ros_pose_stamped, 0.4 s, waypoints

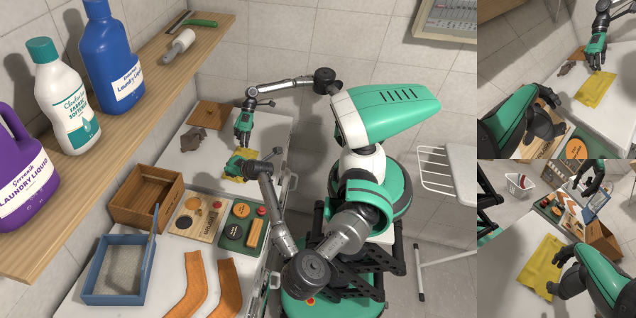R 518 -204 76, 1 5 -100, 1 100 5, 36, tips 15 21 124, 24 72 125, 6 72 125, -10 40 66, -21 39 60. L 461 94 182, 6 -24 -97, -86 49 -18, 36, tips 15 -22 124, 24 -72 125, 6 -72 126, -10 -40 66, -22 -39 59. Base. Camera 243 861 1043, 20 -69 -70, -96 -28 0
right_pose: {position: {x: 0.5176, y: -0.2044, z: 0.0757}, orientation: {x: 0.004, y: 1.000, z: 0.024, w: 0.006}}
right_gripper: {position: 0.0359}
right_thumb: {thumb_x: 0.0151, thumb_y: 0.0213, thumb_z: 0.1243}
right_index: {index_x: 0.0241, index_y: 0.0722, index_z: 0.1249}
right_middle: {middle_x: 0.0060, middle_y: 0.0720, middle_z: 0.1253}
right_ring: {ring_x: -0.0098, ring_y: 0.0405, ring_z: 0.0660}
right_little: {little_x: -0.0212, little_y: 0.0391, little_z: 0.0596}
left_pose: {position: {x: 0.4611, y: 0.0941, z: 0.1817}, orientation: {x: 0.492, y: -0.862, z: 0.121, w: 0.031}}
left_gripper: {position: 0.0356}
left_thumb: {thumb_x: 0.0148, thumb_y: -0.0215, thumb_z: 0.1240}
left_index: {index_x: 0.0240, index_y: -0.0723, index_z: 0.1251}
left_middle: {middle_x: 0.0063, middle_y: -0.0720, middle_z: 0.1255}
left_ring: {ring_x: -0.0101, ring_y: -0.0400, ring_z: 0.0657}
left_little: {little_x: -0.0217, little_y: -0.0388, little_z: 0.0591}
base: {forward: 0.0000, left: 0.0000, turn_left: 0.000}

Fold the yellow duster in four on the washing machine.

right_pose: {position: {x: 0.5179, y: -0.2105, z: 0.0576}, orientation: {x: 0.017, y: 1.000, z: 0.018, w: 0.004}}
right_gripper: {position: 0.0422}
right_thumb: {thumb_x: 0.0151, thumb_y: 0.0183, thumb_z: 0.1243}
right_index: {index_x: 0.0241, index_y: 0.0752, index_z: 0.1249}
right_middle: {middle_x: 0.0060, middle_y: 0.0760, middle_z: 0.1253}
right_ring: {ring_x: -0.0098, ring_y: 0.0405, ring_z: 0.0662}
right_little: {little_x: -0.0209, little_y: 0.0393, little_z: 0.0592}
left_pose: {position: {x: 0.4614, y: 0.0941, z: 0.1816}, orientation: {x: 0.492, y: -0.862, z: 0.121, w: 0.031}}
left_gripper: {position: 0.0357}
left_thumb: {thumb_x: 0.0149, thumb_y: -0.0211, thumb_z: 0.1240}
left_index: {index_x: 0.0238, index_y: -0.0720, index_z: 0.1252}
left_middle: {middle_x: 0.0064, middle_y: -0.0726, middle_z: 0.1255}
left_ring: {ring_x: -0.0102, ring_y: -0.0399, ring_z: 0.0657}
left_little: {little_x: -0.0212, little_y: -0.0392, little_z: 0.0588}
